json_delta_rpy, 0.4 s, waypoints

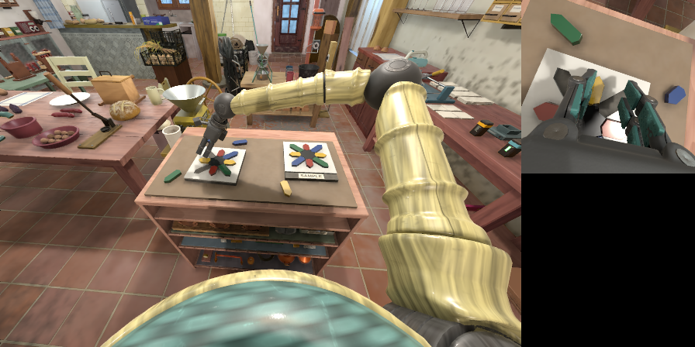R 774 135 90, 13 52 -85, 97 -24 0, 46. Head -9 45. Camera 130 -12 553, 70 -11 -71, -15 -99 0

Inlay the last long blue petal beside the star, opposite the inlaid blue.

{"arm": {"position": {"x": 99.1, "y": -118.6, "z": 0.3}, "rotation": {"roll": -1.0, "pitch": 0.4, "yaw": 15.4}}}
